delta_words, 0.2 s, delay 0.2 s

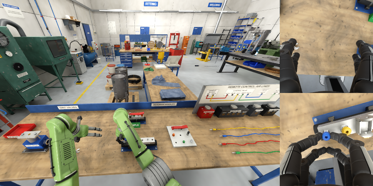R -104 638 370, 0 100 0, 98 0 -18, 13, tips 19 -14 146, 18 15 146, -18 6 142, -18 -7 142. L -338 577 375, 7 92 38, 98 -15 17, 126, tips 18 74 147, 18 -74 147, -18 -74 147, -18 74 147. Base. Camera 734, 0 54 84, 100 0 0

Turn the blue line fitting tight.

R left 5 away 2 cw 19 close 12t500516493i500478490m500487494r500512494 L right 0 B500500500
